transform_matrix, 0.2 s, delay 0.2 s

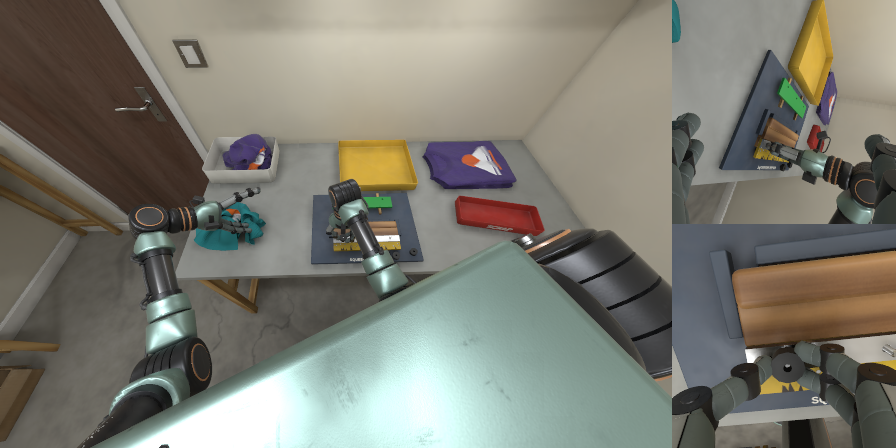R 455 -212 857, 0 0 -100, -45 -89 0, 15, tips 0 -16 145, 12 16 146, -12 17 146. L 577 39 1009, 17 -85 -50, 10 -49 86, 126, tips 0 75 145, 12 -74 147, -12 -74 147. Base. Camera 117 -29 1554, 48 -23 -85, -42 -91 0
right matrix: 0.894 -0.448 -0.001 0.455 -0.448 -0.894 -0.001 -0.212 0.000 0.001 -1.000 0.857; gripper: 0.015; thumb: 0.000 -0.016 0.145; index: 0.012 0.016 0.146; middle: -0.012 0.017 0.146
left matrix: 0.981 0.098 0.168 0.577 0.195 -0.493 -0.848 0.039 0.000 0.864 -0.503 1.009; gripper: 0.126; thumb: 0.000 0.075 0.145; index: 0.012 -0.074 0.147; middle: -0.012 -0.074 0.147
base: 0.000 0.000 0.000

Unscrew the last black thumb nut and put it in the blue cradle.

right matrix: 0.895 0.447 -0.002 0.453 0.447 -0.895 -0.004 -0.212 -0.003 0.002 -1.000 0.858; gripper: 0.000; thumb: 0.000 0.010 0.131; index: 0.012 -0.003 0.138; middle: -0.012 -0.002 0.138
left matrix: 0.981 0.097 0.169 0.577 0.195 -0.494 -0.847 0.039 0.002 0.864 -0.504 1.008
